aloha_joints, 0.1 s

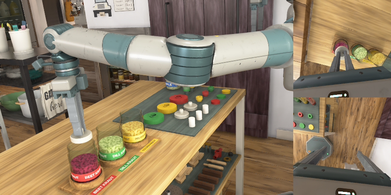R joints 117 86 -81 128 -65 116 -132, 348 -464 278, 0 0 -100, 0 -100 0, 128. L joints 104 71 -96 70 -88 99 -156, 569 672 178, 0 -1 -100, 43 -90 1, 16. Torso joints 630. Base. Camera -35 1207 532, 53 -78 -34, -84 -53 -10
[1.823, 1.241, -1.669, 1.222, -1.532, 1.730, -2.719, 0.13, 2.037, 1.499, -1.420, 2.229, -1.136, 2.022, -2.307, 1.00, 0.630, 0.000, 0.000, 0.000]

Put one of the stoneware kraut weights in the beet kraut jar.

[1.811, 1.240, -1.672, 1.209, -1.543, 1.713, -2.733, 0.06, 2.037, 1.500, -1.420, 2.230, -1.136, 2.023, -2.307, 1.00, 0.630, 0.000, 0.000, 0.000]
